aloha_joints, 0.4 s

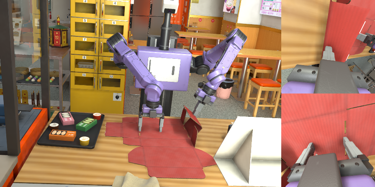R joints 123 11 39 89 -30 -64 63, 528 -87 15, 0 0 -100, 4 -100 0, 94. L joints 147 29 24 110 -8 -51 37, 478 144 95, 2 -37 -93, 3 -93 37, 0. Torso joints 623. Base. Camera 1853 -228 650, -95 6 -32, 3 100 8
[2.558, 0.508, 0.415, 1.916, -0.141, -0.894, 0.638, 0.00, 2.154, 0.197, 0.674, 1.552, -0.528, -1.123, 1.099, 1.00, 0.623, 0.000, 0.000, 0.000]

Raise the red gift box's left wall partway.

[2.532, 0.308, 0.479, 1.856, -0.108, -0.900, 0.748, 0.00, 2.131, 0.188, 0.667, 1.539, -0.533, -1.110, 1.099, 1.00, 0.623, 0.000, 0.000, 0.000]
